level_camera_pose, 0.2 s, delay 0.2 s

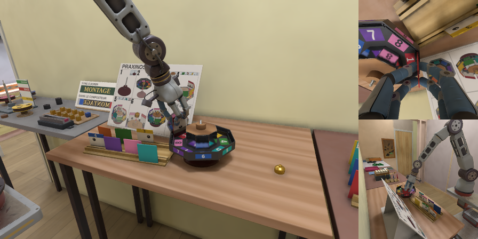R -16 264 673, 27 92 28, -68 -2 73, 0, tips 19 -7 146, 18 7 146, -18 8 146, -18 -6 146. Base. Camera 380, -2 37 93, 100 5 0
R496566418527592528432498573000t500500500i500500500m500500500r500500500 B500500500

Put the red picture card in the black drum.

R496568418529592527432500573002t500497500i500503500m500503500r500499500
